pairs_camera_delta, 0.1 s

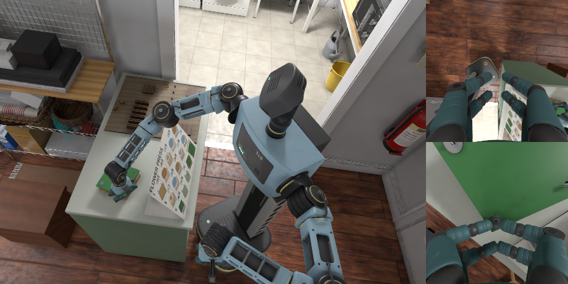R -412 242 1316, -9 56 83, 72 -53 44, 10, tips 19 -14 110, 19 12 109, -19 6 108, -19 -6 108. L -10 384 939, -9 55 83, -100 -8 -5, 15, tips 18 15 131, 19 -16 131, -19 -15 131, -19 16 131. Base. Camera 2142, 9 -55 -83

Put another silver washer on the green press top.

R: position x=-1 y=+4 z=+6 rotation rx=+0.0 ry=-0.1 rz=+0.0 grip=-10 thumb thumb_x=+0 thumb_y=+4 thumb_z=-2 index index_x=+0 index_y=-6 index_z=-3 middle middle_x=+0 middle_y=-3 middle_z=-2 ring ring_x=+0 ring_y=+3 ring_z=-2 | L: position x=+0 y=+0 z=+0 grip=+1 thumb thumb_x=+0 thumb_y=+0 thumb_z=+0 middle middle_x=+0 middle_y=+0 middle_z=+0 ring ring_x=+0 ring_y=+0 ring_z=+0 | base forward=+0 left=+0 turn_left=+0.0
